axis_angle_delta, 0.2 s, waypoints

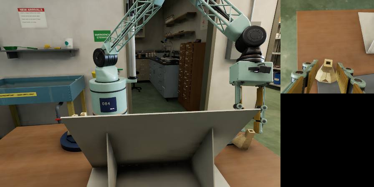R 801 578 101, 36 -14 -92, -26 -96 4, 46. Camera 1265 103 399, -95 12 -29, 13 99 -2

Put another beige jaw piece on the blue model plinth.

position: 0.2 -0.1 -0.5; rotation: 0.62 -0.76 0.18 0.4
